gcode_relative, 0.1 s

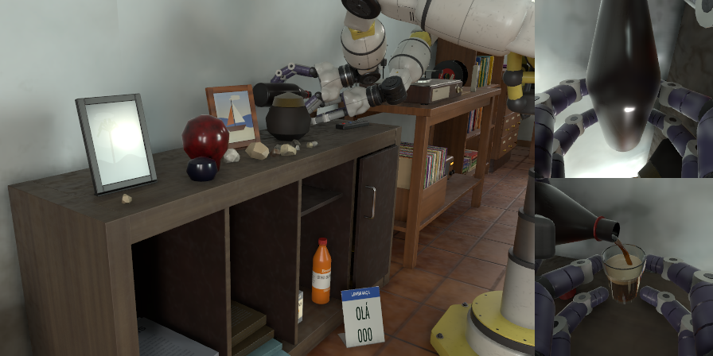R 882 -141 772, 94 13 -31, 14 -99 1, 59, tips 30 -42 235, 29 43 235, -29 40 234, -29 -40 234. L 940 40 857, 91 29 -30, -36 15 -92, 72, tips 30 48 234, 29 -49 234, -29 -53 234, -29 52 234. Camera 55 1700 1057, 48 -84 -27, -87 -50 1

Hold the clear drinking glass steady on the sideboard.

T1 G91 G1 X0.0 Y0.0 Z0.0 A0.0 B0.0 C0.0 S44.3
T1 M100 (ring) 0.0 0.9 0.0
T2 G91 G1 X0.0 Y0.0 Z0.0 A0.0 B0.0 C0.0 S57.0
